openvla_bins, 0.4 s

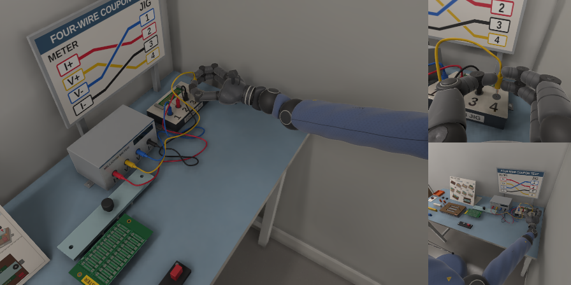R -67 -204 1101, -91 -30 29, 42 -73 54, 5, tips 0 -15 158, 15 12 159, -15 13 160. Base. Camera 759, 0 -68 -73

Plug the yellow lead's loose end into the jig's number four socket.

125 127 129 128 128 128 0 128 128 128 128 128 128 128 128 128 128 128 128
